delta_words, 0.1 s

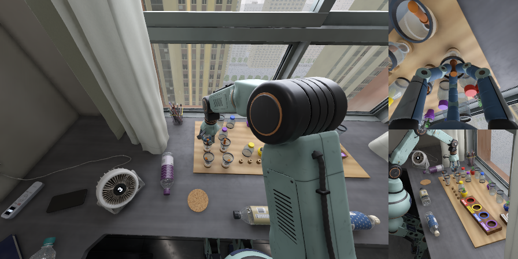R 79 584 445, 0 100 0, -39 0 92, 9, tips 0 -12 147, 12 7 147, -10 6 147. Base. Camera 691, 0 74 67, 100 0 0

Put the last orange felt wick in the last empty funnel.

R up 4 open 4t500497500i503501500m497502500
